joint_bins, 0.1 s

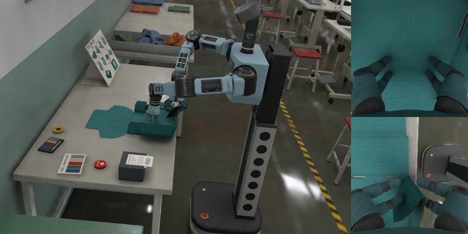R joints 92 34 -120 113 -100 63 81, 379 -109 815, 0 0 -100, -100 0 0, 26, tips 19 -23 111, 19 19 110, -19 21 111, -19 -20 111. L joints 85 13 -114 76 -92 63 155, 498 37 797, 5 0 -100, 0 100 0, 75, tips 19 46 131, 19 -45 131, -19 -46 131, -19 46 131. Torso joints 694. Base. Camera 362 1748 1807, 1 -88 -48, -99 -5 8

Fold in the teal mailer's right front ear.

127 125 129 128 128 128 131 56 128 131 127 128 127 126 128 128 126 128 128 126 128 128 128 128 128 128 128 191 128 128 128 128 128 128 128 128 128 128 128 128 128 128 128 128
